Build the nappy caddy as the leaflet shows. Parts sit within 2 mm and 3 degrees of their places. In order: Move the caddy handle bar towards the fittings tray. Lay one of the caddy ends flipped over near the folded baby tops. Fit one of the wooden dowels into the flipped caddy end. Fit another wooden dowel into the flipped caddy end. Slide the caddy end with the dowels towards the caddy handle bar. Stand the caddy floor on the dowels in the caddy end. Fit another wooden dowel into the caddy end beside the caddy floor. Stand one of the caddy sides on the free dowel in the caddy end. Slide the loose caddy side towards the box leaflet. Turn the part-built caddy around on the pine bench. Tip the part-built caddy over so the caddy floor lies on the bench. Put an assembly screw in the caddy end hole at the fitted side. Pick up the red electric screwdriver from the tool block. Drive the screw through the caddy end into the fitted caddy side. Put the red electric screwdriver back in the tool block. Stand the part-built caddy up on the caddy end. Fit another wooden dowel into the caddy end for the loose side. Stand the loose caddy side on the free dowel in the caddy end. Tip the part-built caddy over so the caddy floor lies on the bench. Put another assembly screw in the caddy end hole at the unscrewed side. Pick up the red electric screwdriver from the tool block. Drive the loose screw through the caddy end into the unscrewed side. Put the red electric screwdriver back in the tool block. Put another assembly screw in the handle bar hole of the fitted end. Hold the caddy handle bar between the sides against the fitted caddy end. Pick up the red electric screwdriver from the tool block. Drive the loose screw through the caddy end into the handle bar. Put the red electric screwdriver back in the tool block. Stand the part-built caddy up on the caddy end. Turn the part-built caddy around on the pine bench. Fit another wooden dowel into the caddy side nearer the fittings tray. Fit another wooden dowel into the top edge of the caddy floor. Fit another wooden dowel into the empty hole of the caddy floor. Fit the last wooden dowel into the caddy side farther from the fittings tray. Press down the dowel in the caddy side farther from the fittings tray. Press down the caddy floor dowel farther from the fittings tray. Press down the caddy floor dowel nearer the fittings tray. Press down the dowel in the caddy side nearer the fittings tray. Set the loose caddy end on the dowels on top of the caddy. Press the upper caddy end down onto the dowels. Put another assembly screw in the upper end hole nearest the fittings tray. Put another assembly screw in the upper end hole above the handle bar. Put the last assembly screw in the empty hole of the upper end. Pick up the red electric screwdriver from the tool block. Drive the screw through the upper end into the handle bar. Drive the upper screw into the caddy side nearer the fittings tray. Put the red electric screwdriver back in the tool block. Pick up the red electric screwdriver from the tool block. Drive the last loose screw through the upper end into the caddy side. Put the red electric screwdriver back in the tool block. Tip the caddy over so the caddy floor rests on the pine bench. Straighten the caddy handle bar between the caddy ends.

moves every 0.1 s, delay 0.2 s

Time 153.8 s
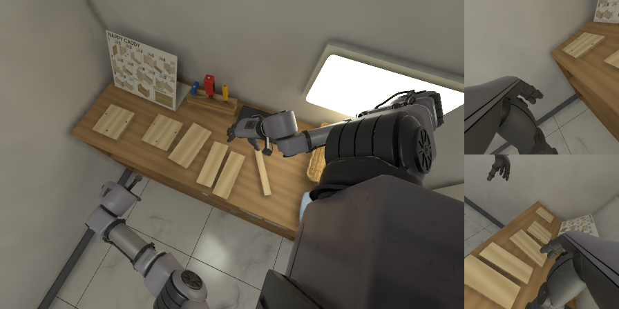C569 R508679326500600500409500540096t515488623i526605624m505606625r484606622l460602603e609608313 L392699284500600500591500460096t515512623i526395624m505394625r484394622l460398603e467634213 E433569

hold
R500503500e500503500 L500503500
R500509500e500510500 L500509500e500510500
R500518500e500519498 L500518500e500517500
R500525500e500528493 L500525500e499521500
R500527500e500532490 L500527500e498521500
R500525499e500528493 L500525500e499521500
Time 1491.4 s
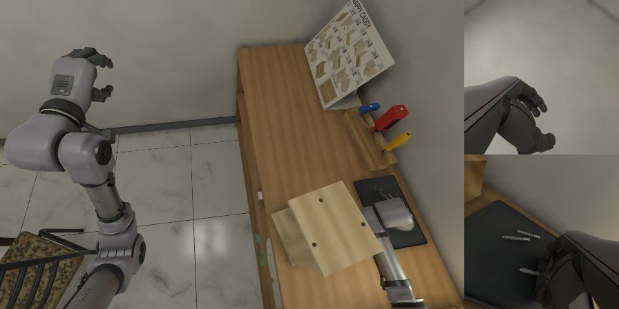C566 R637698269500600499600500500000t516537608i521553609m505544573r489540565l473538558e598639188 L424590338498567574490574433037t515479624i523428625m505427625r487428622l466426610e426643243 E500566

Rm500500497r500500497l500500498
Rm500500497r500500497l500500498
hold
R500500499i500497498m500500497r500501498l500501498
R500496499
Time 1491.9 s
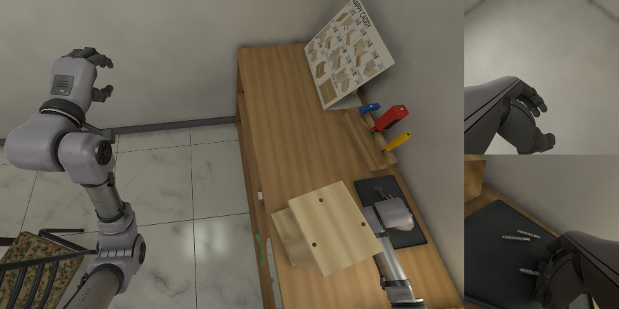C566 R637698269500600499600500500000t516537608i521553609m505544568r489540560l473538555e598639188 L424590338498567574490574433037t515479624i523428625m505427625r487428622l466426610e426643243 E500566

R500492500
R500490500t501504498i500496498m500501498r500501498l500501499
R500487500
R500481500
R500478500
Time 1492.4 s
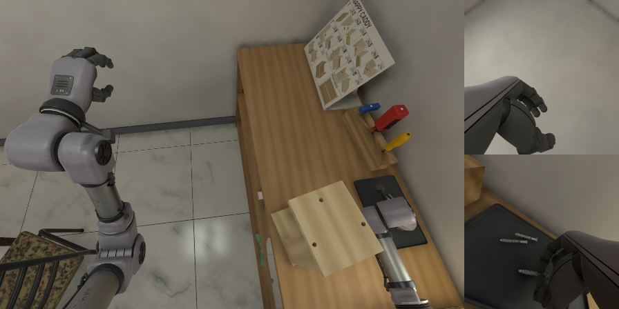C566 R637694269500600500600500500000t516537608i521553609m505544565r488542557l473539553e600637188 L424590338498567574490574433037t515479624i523428625m505427625r487428622l466426610e426643243 E500566

R500486500
hold
hold
hold
R501497507499493501500
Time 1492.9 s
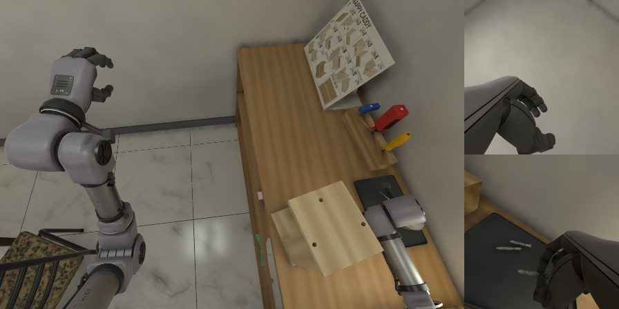C566 R637688269500600499600500500000t516537608i521553609m505545564r488542557l472539553e604634187 L424590338498567574490574433037t515479624i523428625m505427625r487428622l466426610e426643243 E500566

R501494515497484503500
R501491521496476503500
R500489523495472503500
R499488523495471503500
R498488523495470503500
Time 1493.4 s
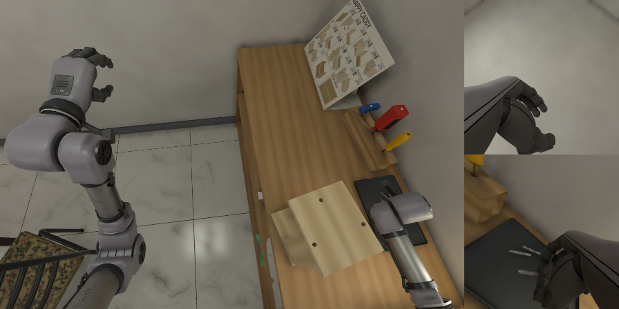C566 R637685276497600493596504529000t516537608i521553609m505545564r488542557l472539553e608631189 L424590338498567574490574433037t515479624i523428625m505427625r487428622l466426610e426643243 E500566

R496487523496469502500
R494487522497469501500
R493487520497469500500
R492487519498469500500
R491486519499470500500
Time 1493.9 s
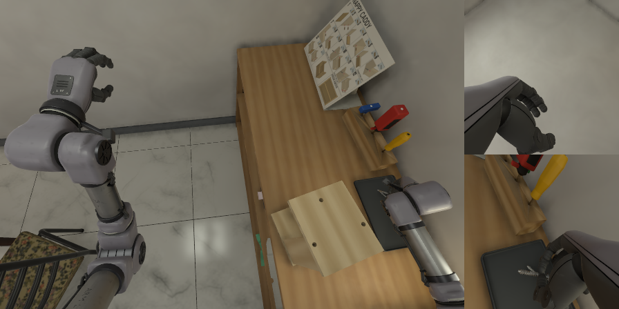C566 R636679287501599485567511574000t516537608i521553609m505545564r488542557l472539553e615625193 L424590338498567574490574433037t515479624i523428625m505427625r487428622l466426610e426643243 E500566

R490485519499469500500
R489485519500469500500
R487485518501469499500
R485485517503469499500
R483484517504469499500
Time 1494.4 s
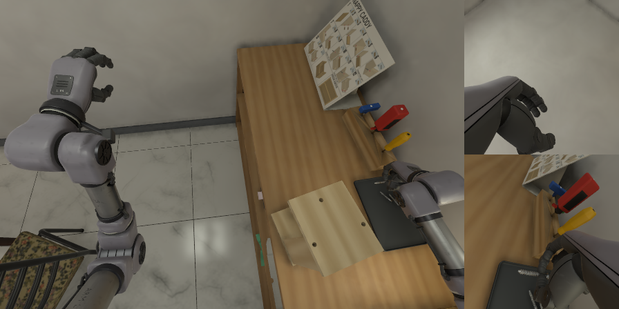C566 R631671296510599486520511597000t516537608i521553609m505545564r488542557l472539553e620619197 L424590338498567574490574433037t515479624i523428625m505427625r487428622l466426610e426643243 E500566

R483484516505470499500
R481484516506470498500
R479483515507471498500
R478483514508472499500
R476482514510472499500
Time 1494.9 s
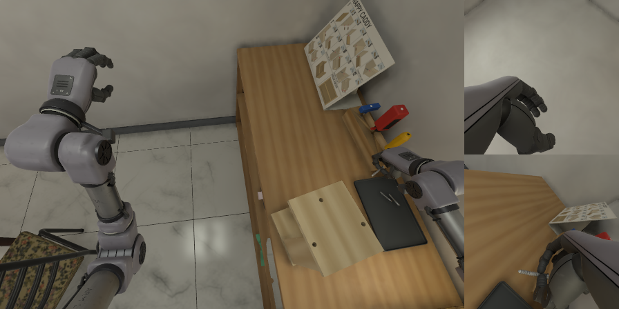C566 R621663306517599503467503594000t516537608i521553609m505545564r488542557l472539553e624614201 L424590338498567574490574433037t515479624i523428625m505427625r487428622l466426610e426643243 E500566

R474481514511472499500
R472481512512473500500
R471480511513474501500
R469478510514475501500
R468478510515476501500
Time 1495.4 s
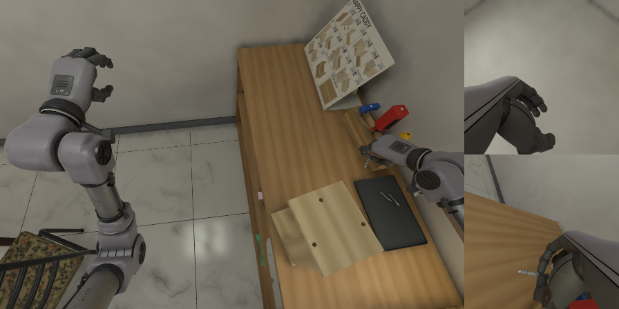C566 R608653313511595529427488567000t516537608i521553609m505545564r488542557l472539553e626610204 L424590338498567574490574433037t515479624i523428625m505427625r487428622l466426610e427643243 E500566

R465476508517476501500
R464475506518477502500
R463472504519477503500
R462470503520478504500
R461467501521479505500
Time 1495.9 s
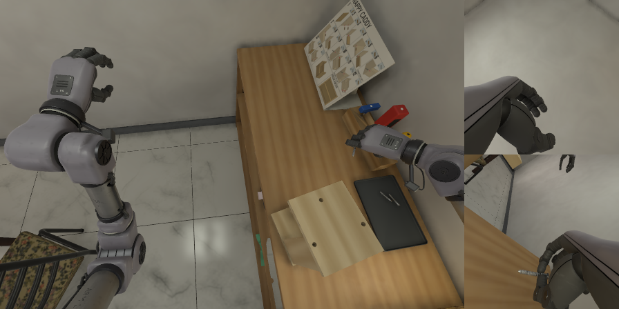C566 R589640319491582557407472526000t516537608i521553609m505545564r488542557l472539553e626609207 L424590338498567574490574433037t515479624i523428625m505427625r487428622l466426610e426643243 E500566

R460465499521480505500
R460463496522481506500
R459460494524482508500
R460458491524483509500
R462457489524484510500
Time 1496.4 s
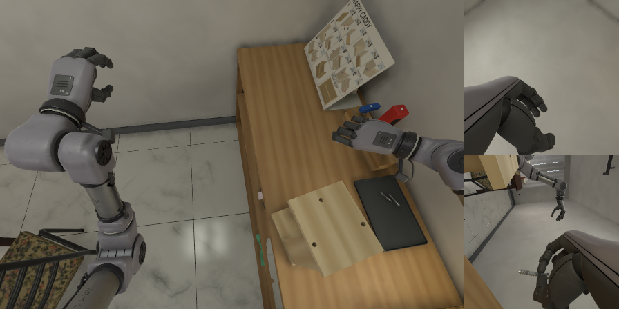C566 R567620319462553576409463480000t516537608i521553609m505545564r488542557l472539553e626609211 L424590338498567574490574433037t515479624i523428625m505427625r487428622l466426610e427643243 E500566

R466458487523486510500
R472462486520489510500
R480469488515491508500
R486478491511494506500
R493488496506497504500
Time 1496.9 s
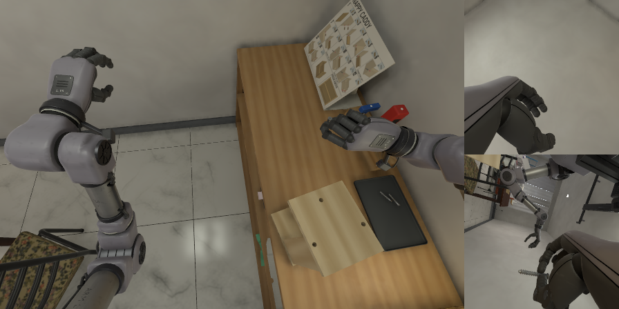C566 R551599313439517578423464448000t516537608i521553609m505545564r488542557l472539553e624610214 L424590338498567574490574433037t515479624i523428625m505427625r487428622l466426610e426643243 E500566

hold
hold
hold
B497500495
B487500483
B472500465
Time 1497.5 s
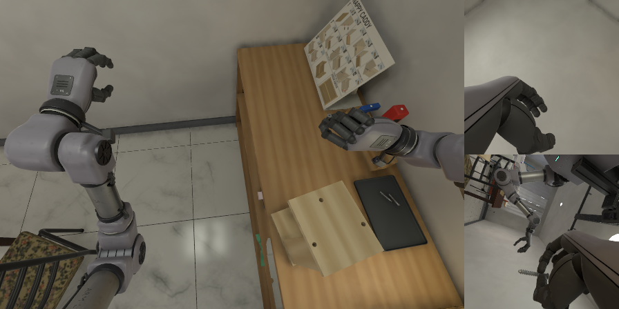C566 R549596312437510577426464444000t516537608i521553609m505545564r488542557l472539553e624611214 L424590338498567574490574433037t515479624i523428625m505427625r487428622l466426610e427643243 E500566

B458500449
B449501437
R500501498 B445502432
B445502431
B451501440
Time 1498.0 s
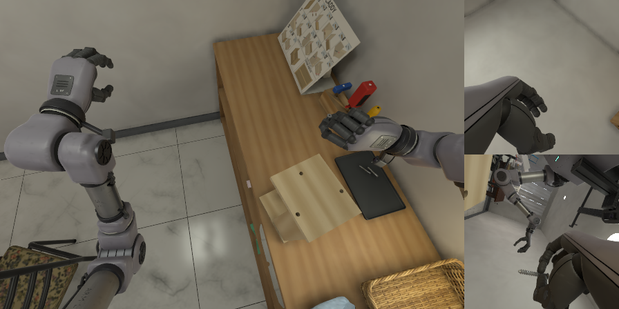C566 R549596312437511577425464444000t516537608i521553609m505545564r488542557l472539553e624611208 L424590338498567574490574433037t515479624i523428625m505427625r487428622l466426610e428643241 E500566

B462501453
B476500470
hold
hold
hold
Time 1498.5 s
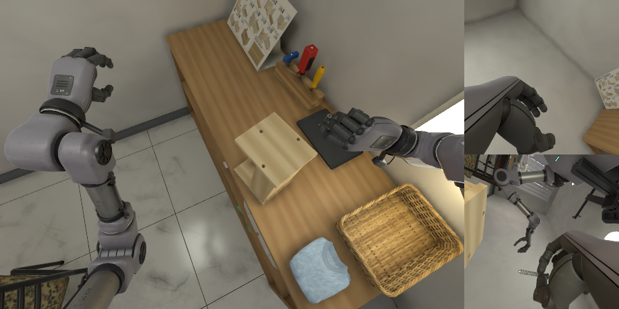C566 R549596311437511577425464444000t516537608i521553609m505545564r488542557l472539553e624610215 L424591338498567574490573433037t515479624i523428625m505427625r487428622l466426610e427643243 E500566

hold
hold
hold
hold
hold
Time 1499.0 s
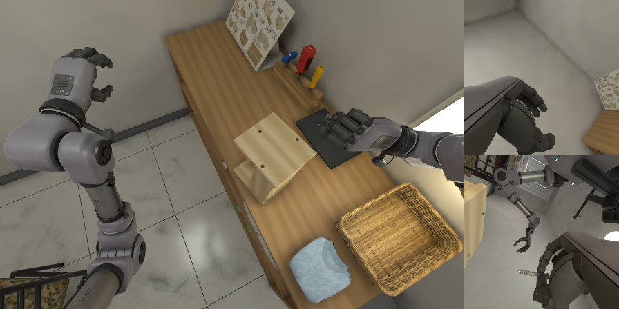C566 R549596311437510577426464444000t516537608i521553609m505545564r488542557l472539553e624611215 L424590338498567574490574433037t515479624i523428625m505427625r487428622l466426610e426643243 E500566

R500501498
R500501497
hold
hold
hold
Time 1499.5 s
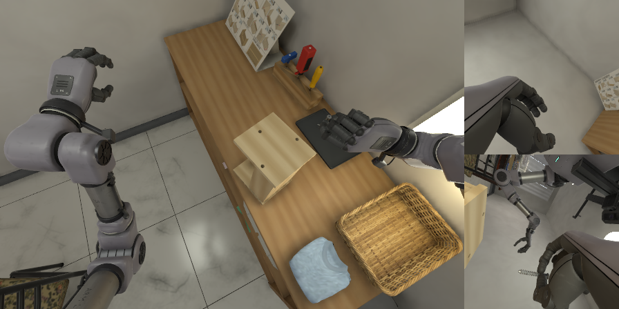C566 R549596311437510577425464444000t516537608i521553609m505545564r488542557l472539553e625610214 L424590338498567574490574433037t515479624i523428625m505427625r487428622l466426610e426643243 E500566

R497511504
R493522508
R488532512
R487537514
R490537512499500501500t500504499l500500499
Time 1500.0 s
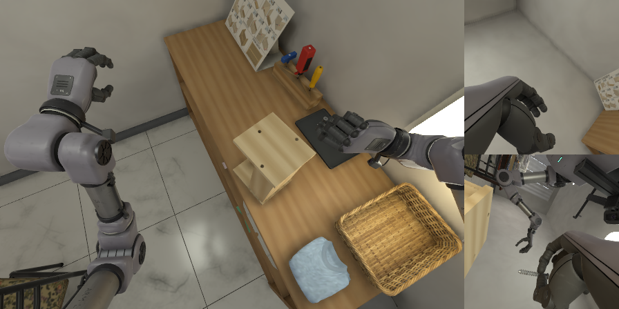C566 R547602313437510577426464444000t516537608i521553609m505545564r488542557l472539553e618620216 L424590338498567574490574433037t515479624i523428625m505427625r487428622l466426610e427643243 E500566

R493532508
R497526504
R499519501
R500510500
hold
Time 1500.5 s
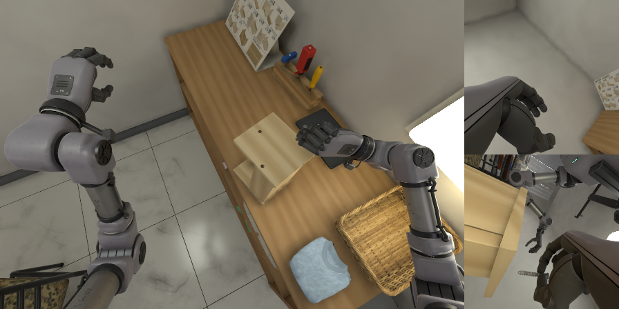C566 R543618317437510577426463444000t515538608i521553610m505545564r488542557l472539552e606632217 L424590338498567574490574433037t515479624i523428625m505427625r487428622l466426610e427643243 E500566

hold
hold
hold
R500502501499500501500
R501504501498501503500
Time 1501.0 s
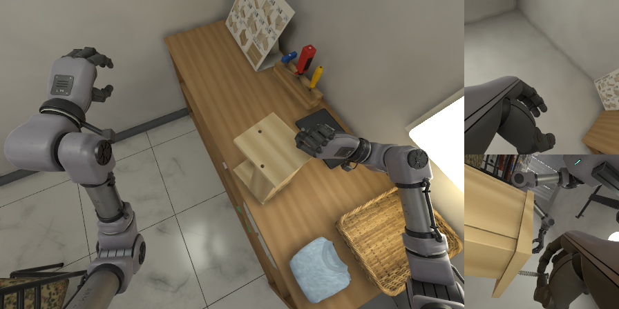C566 R543619317437510577426463444000t515538608i521553610m505545564r488542557l472539552e605632217 L424590338498567574490574433037t515479624i523428625m505427625r487428622l466426610e426643243 E500566

R501505501498501503500
R500505500
R500504500
R500504500
R500503500
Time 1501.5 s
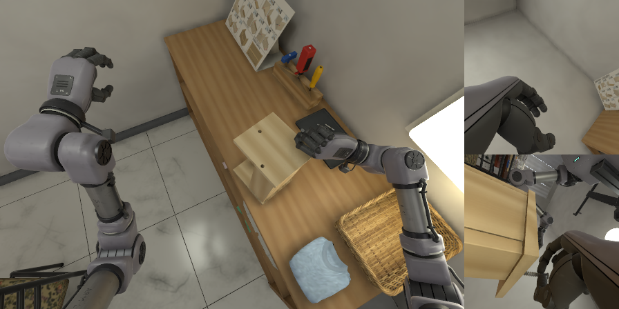C566 R543622318437510577427459446000t515538608i521553610m505545564r488542557l472539552e604633216 L424590338498567574490574433037t515479624i523428625m505427625r487428622l466426610e426643243 E500566

R499502501
R500502501
hold
R502501499
R501501498
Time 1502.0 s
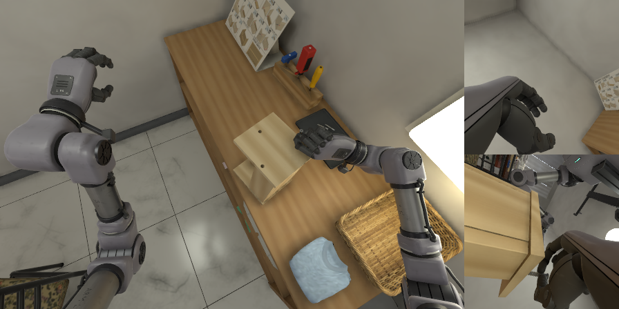C566 R543623318437510577427459445000t515538608i521553610m505545564r488542557l472539552e604634217 L424590338498567574490574433037t515479624i523428625m505427625r487428622l466426610e426643243 E500566

R500502498
R498502499
R498502501
R499502502
R500503501
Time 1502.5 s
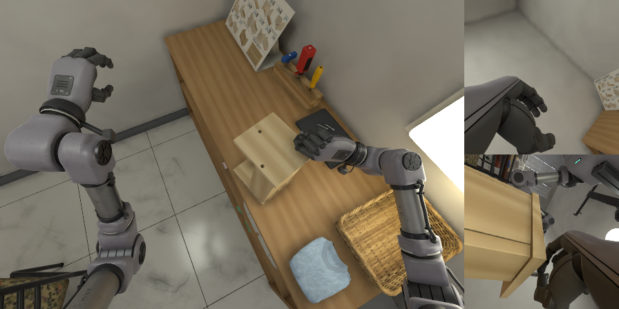C566 R543624317437510577427459446000t515538608i521553610m505545564r488542557l472539552e603634216 L424590338498567574490574433037t515479624i523428625m505427625r487428622l466426610e426643243 E500566

R501504500
hold
hold
hold
Rt501502499i500498498
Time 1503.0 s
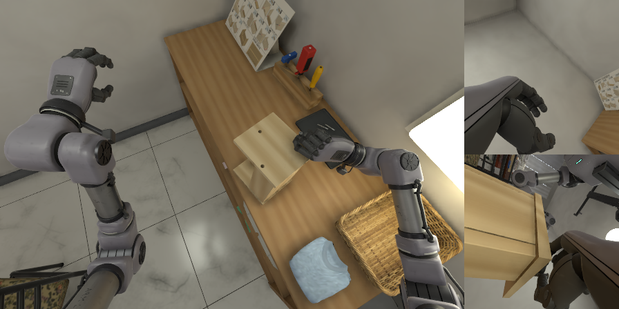C566 R543625318437510577427459445000t515538608i521553610m505545564r488542557l472539552e603635216 L424590338498567574490574433037t515479624i523428625m505427625r487428622l466426610e426643243 E500566

Rt500499500i500499500
Ri500501500
Rt500499500i500501500
Rt500499500i500502500
Rt500498500i500502500
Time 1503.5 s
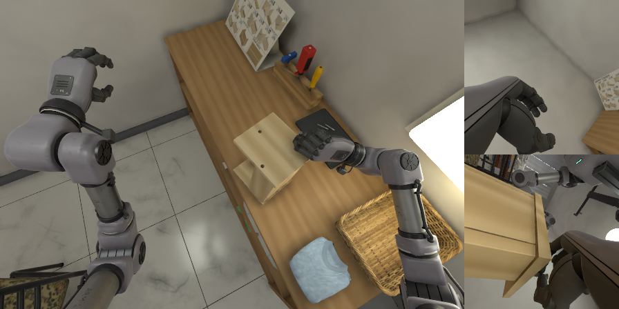C566 R543625318437510577427459446000t515537608i521554610m505545564r488542557l472539552e603635216 L424590338498567574490574433037t515479624i523428625m505427625r487428622l466426610e426643243 E500566

Rt500495500i500506500m500500502r500499502l500499502
Rt501493500i501508500m500499505r500499505l500499504
Rt501495500m500500506r500499505l500499505
Rm500500506r500499506l500499505
Rm500500505
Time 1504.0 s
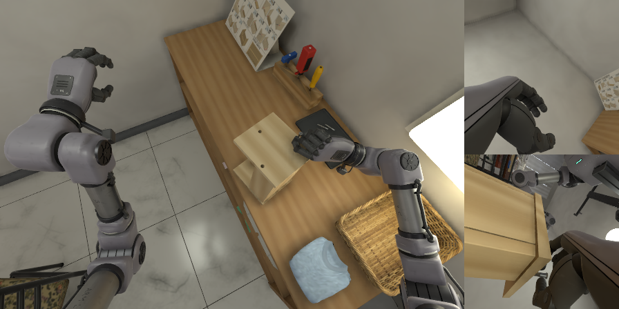C566 R543625318437510577427459446007t515530608i522562610m505544569r489541561l473538555e603635216 L424590338498567574490574433037t515479624i523428625m505427625r487428622l466426610e426643243 E500566

Rr500500503l500500502
Rr500500502l500500501
Rt500501500m500500501l500500501
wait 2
R506496493
R512491486499499500500
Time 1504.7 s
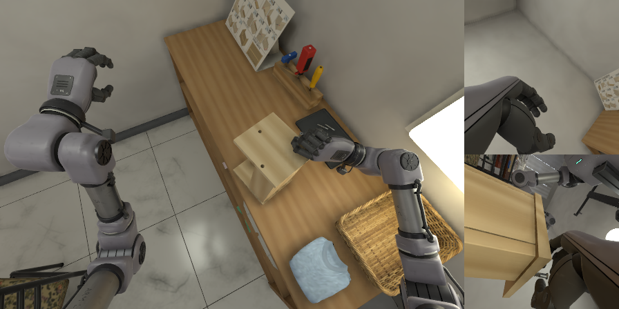C566 R543625318437510577427459446008t516530608i522563610m505544574r489540566l473538559e603635216 L424590338498567574490574433037t515479624i523428625m505427625r487428622l466426610e426643243 E500566

R515480483
R513469485
R509466489
R506470493
R504477495
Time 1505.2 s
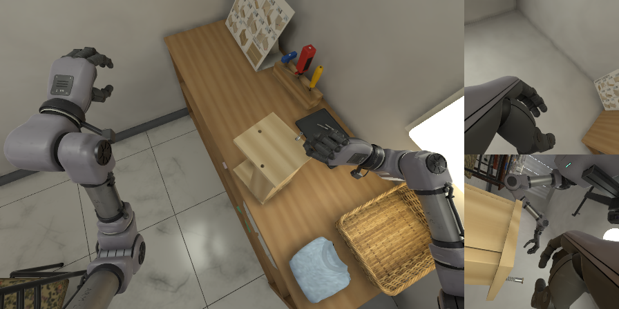C566 R549614311437511577427459445008t516531608i522563610m505544574r489540566l473538559e618621211 L424590338498567574490574433037t515479624i523428625m505427625r487428622l466426610e426643243 E500566

R503483496
R502490498
hold
hold
hold
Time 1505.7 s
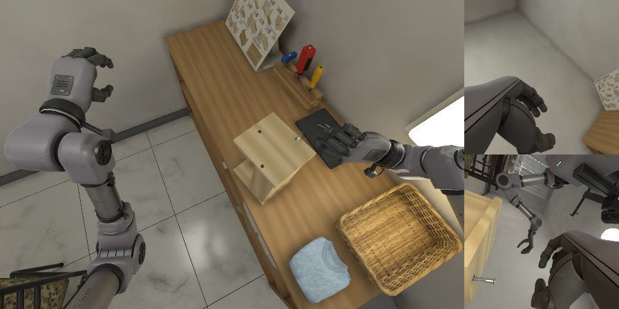C566 R550606309437511577427459445008t516531608i522563610m505544574r489540566l473538559e623613211 L424590338498567574490574433037t515479624i523428625m505427625r487428622l466426610e426643243 E500566

B501500501
B510501510
B524502527
B540504545
B551506556
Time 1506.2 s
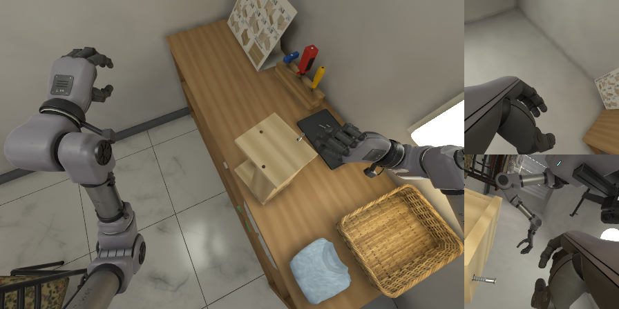C566 R550606309437511577427459445008t516531608i522563610m505544574r489540566l473538559e623613211 L424591338498567574490573433037t515479624i523428625m505427625r487428622l466426610e426643243 E500566

B555507560
B551506556
B541505546
B524503527
hold
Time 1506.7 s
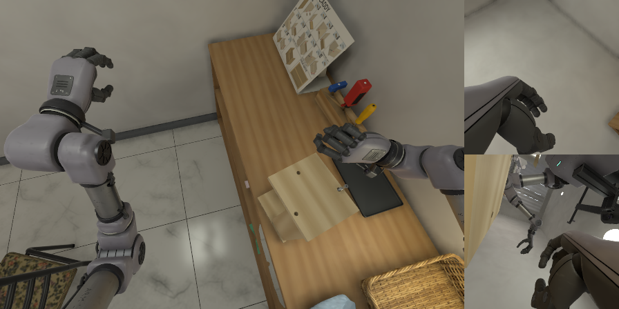C566 R550606309436510577427459445008t516531608i522563610m505544574r489540566l473538559e623614210 L424590338498567574490574433037t515479624i523428625m505427625r487428622l466426610e426643242 E500566

hold
hold
hold
hold
hold
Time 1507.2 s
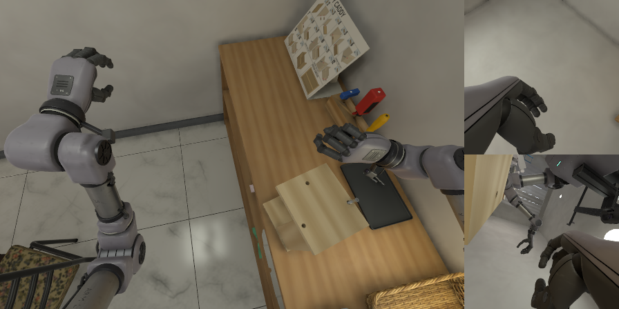C566 R550606309436511577427459445008t516531608i522563610m505544574r489540566l473538559e623613211 L424590338498567574490574433037t515479624i523428625m505427625r487428622l466426610e426643243 E500566

hold
R506510504493501498500i500499500
R512521509485502496500t501503499i500496499m500500499r500500499l500500499
R518531511479504494500t500501500i500499500m500499500r500501500l500500501
R521535512475506493500r500500501l500500501
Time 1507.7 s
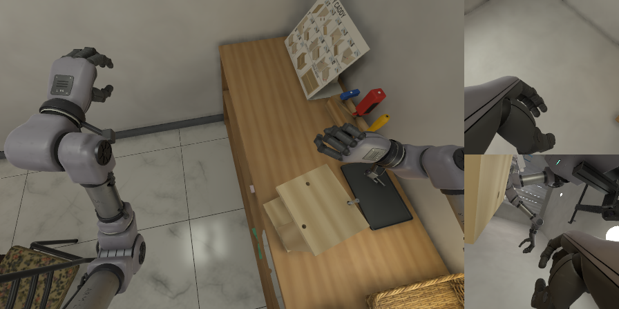C566 R553611310438520576425456450007t516531608i522562610m505544574r489540566l473538559e623614211 L424590338498567574490574433037t515479624i523428625m505427625r487428622l466426610e426643243 E500566

R524537512473509494500m500500501r500500501l500500501
R526536512473510494500
R527535510473511495500
R529535509472513495500
R530533507473515496500
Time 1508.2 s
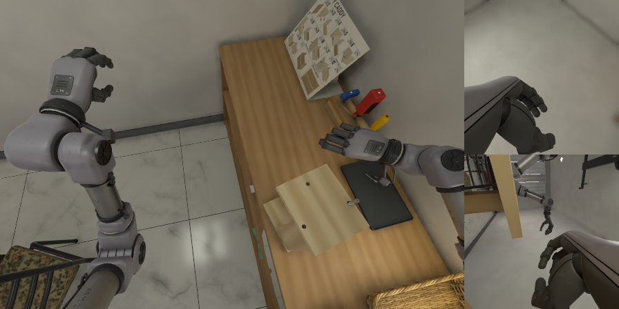C566 R566630316452558565416447485006t516532608i522561610m505544574r489540567l473538560e621616211 L424590338498567574490574433037t515479624i523428625m505427625r487428622l466426610e426643243 E500566

R531533506473517497500
R531532505474518497500
R531531503474519497500
R531529502475520498500
R532528501476522499500
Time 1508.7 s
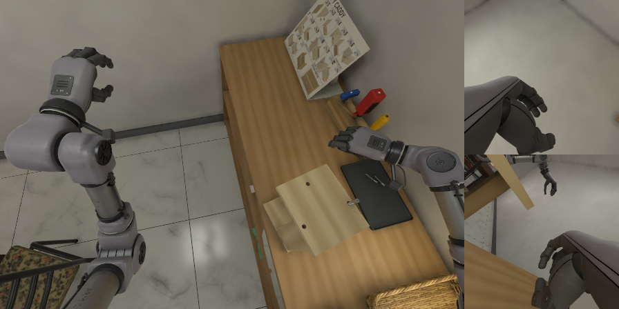C566 R582648318471586542417455533006t516532608i522561610m505544574r489540567l473538560e619620211 L424590338498567574490574433037t515479624i523428625m505427625r487428622l466426610e426643243 E500566

R531527500478523499500
R531525499479524499500
R530524498480525499500
R530523497481526499500
R530522496483526498500
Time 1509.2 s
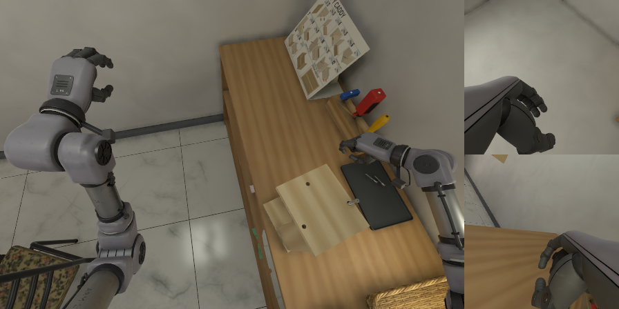C566 R599662316482597514440478577006t516532608i522561610m505544574r489540567l473538560e616623211 L424590338498567574490574433037t515479624i523428625m505427625r487428622l466426610e426643243 E500566

R529521494484527498500
R529520494486528499500
R528519493487529498500
R528518492488530498500
R527516492490530498500
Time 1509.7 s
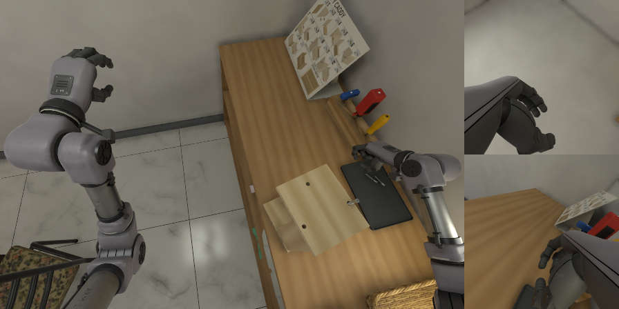C566 R614673312485599495484503599006t516532608i522561610m505544574r489540567l473538560e613627211 L424590338498567574490574433037t515479624i523428625m505427625r487428622l466426610e426643243 E500566

R528516491491531497500
R527515491492530496500
R526514490494531496500
R525513489496531495500
R524511488497531494500
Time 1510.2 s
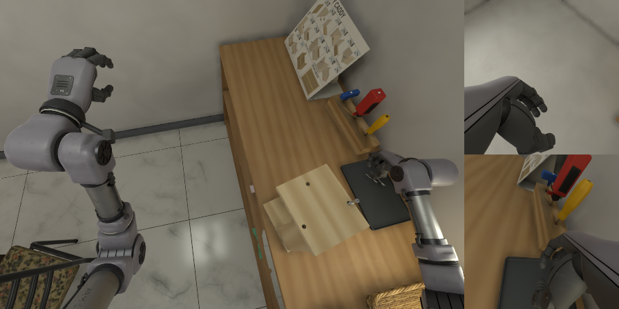C566 R628681307484598488537517591006t516532608i522561610m505544574r489540567l473538560e609631211 L424590338498567574490574433037t515479624i523428625m505427625r487428622l466426610e426643243 E500566

R524510488498531494500
R524508488500531493500
R522507487501530492500
R519505487503528491500
R517504488503525491500
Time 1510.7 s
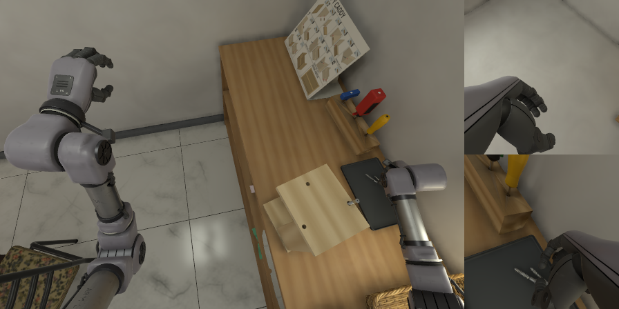C566 R641686301490599493581512557006t516532608i522561610m505544574r489540567l473538560e604635210 L424590338498567574490574433037t515479624i523428625m505427625r487428622l466426610e426643243 E500566

R513503490503519492500
R509501494503513494500
R504501497502507497500
hold
R500500500
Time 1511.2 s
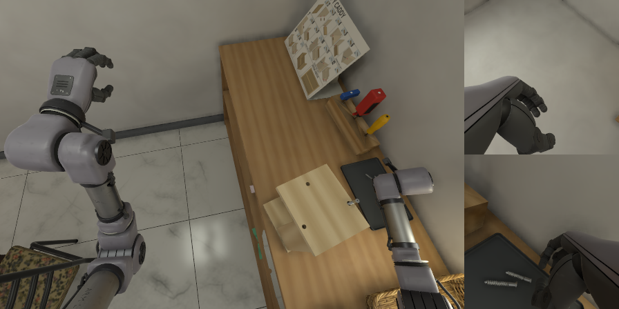C566 R647687297500600500595500530006t516532608i522561610m505544574r489540567l473538560e601638209 L424590338498567574490574433037t515479624i523428625m505427625r487428622l466426610e426643243 E500566

hold
hold
hold
R500500499
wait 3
R499507503500501500500
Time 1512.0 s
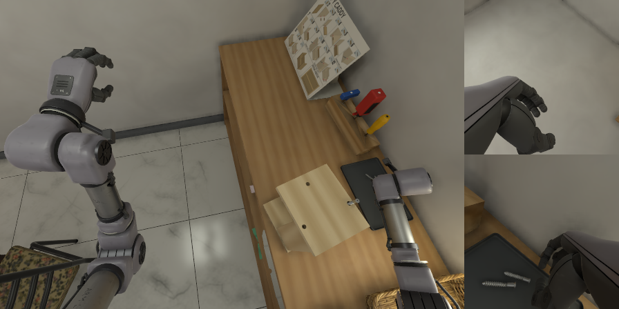C566 R647687296500600500595500530006t516532608i522561610m505544574r489540567l473538560e601637209 L424590338498567574490574433037t515479624i523428625m505427625r487428622l466426610e426643243 E500566

R498515506500502500500
R497521507500502500500
R497522506500502500500
R499519503
R500514501
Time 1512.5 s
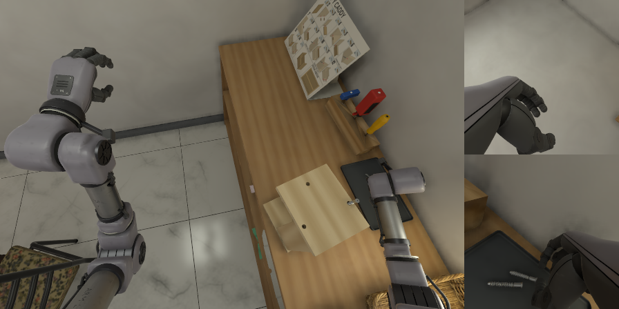C566 R646693299500600500596500528006t516532608i522561610m505544574r489540567l473538560e595640214 L424590338498567574490574433037t515479624i523428625m505427625r487428622l466426610e427643243 E500566

R500508500
hold
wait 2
Rt500499500
hold
R500501500
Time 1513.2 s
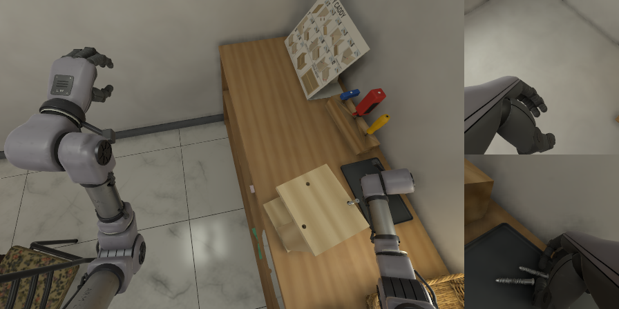C566 R646698299500600500596500527006t515531608i522561609m505544574r489540567l473538560e594641215 L424590338498567574490574433037t515479624i523428625m505427625r487428622l466426610e426643243 E500566

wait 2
Rt500502500i500499500
Rt500505500i500495500
hold
Ri500496500
R500501499t500502500i500496500
Rt500502500i500496500
Rt500503501i500496501
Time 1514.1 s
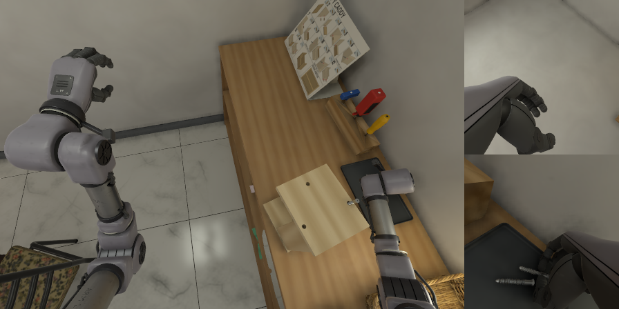C566 R646698299500600500596500527000t516536608i522556609m505544574r489540567l473538560e594641215 L424590338498567574490574433037t515479624i523428625m505427625r487428622l466426610e426643243 E500566

R500502500t500499500i500501500l500500499
Rt500502499i500498499m500500498r500500498l500500498
R499502499t501502498i500498498m500500497r500500497l500500497
Rt501503499i500497499m500500497
R499500500i500497499m500500497r500500497l500500497
